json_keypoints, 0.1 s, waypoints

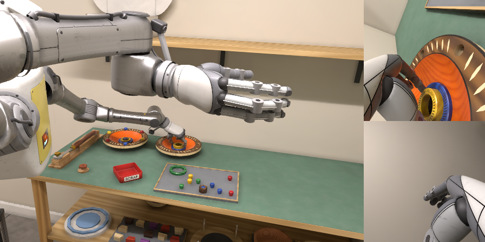R 552 -477 637, 100 -1 0, -1 -99 -13, 104, tips 9 -10 133, 25 112 135, 7 113 135, -11 113 131. L 702 568 40, 28 36 -89, -84 54 -4, 37, tips 12 -12 134, 16 -82 136, 7 -48 68, -11 -47 60. Base. Camera 285 -930 749, 26 90 -34, 96 -26 4
{"right": {"points": [431.7, -475.1, 636.9, 552.5, -415.4, 644.5, 550.8, -538.1, 628.8], "thumb": [8.8, -9.9, 133.1], "index": [24.9, 112.2, 134.9], "middle": [6.5, 112.7, 135.3], "ring": [-11.4, 113.1, 131.3]}, "left": {"points": [668.3, 525.1, 147.1, 677.7, 583.9, 39.1, 725.4, 553.0, 41.4], "thumb": [12.3, -12.0, 133.9], "index": [16.4, -82.0, 135.5], "middle": [6.7, -48.3, 67.8], "ring": [-11.0, -46.9, 60.4]}, "base": [0.0, 0.0, 0.000]}

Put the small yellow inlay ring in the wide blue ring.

{"right": {"points": [431.9, -475.2, 636.7, 552.7, -415.5, 644.5, 551.0, -538.2, 628.7]}, "left": {"points": [668.7, 524.0, 147.0, 684.3, 579.4, 39.6, 720.0, 556.4, 41.4], "thumb": [10.8, -21.0, 133.4], "index": [17.4, -73.4, 134.8], "middle": [6.6, -48.3, 67.7], "ring": [-11.0, -47.0, 60.4]}}
